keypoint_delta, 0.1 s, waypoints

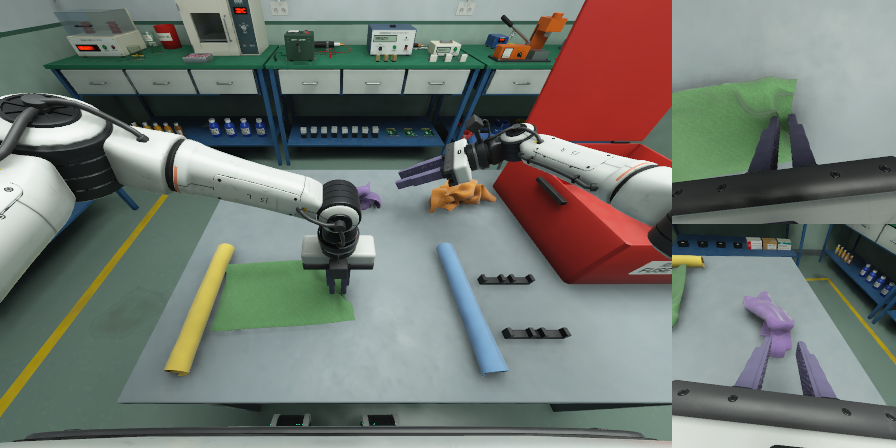R 189 387 520, -77 57 28, 34 0 94, 39. L 4 484 238, 0 100 0, 100 0 0, 15. Base. Head 0 48. Camera 1299, 0 74 67, 100 0 0

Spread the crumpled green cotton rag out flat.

R500500501500501498499501499 L494503500489500500509500500 B499500500 E497499
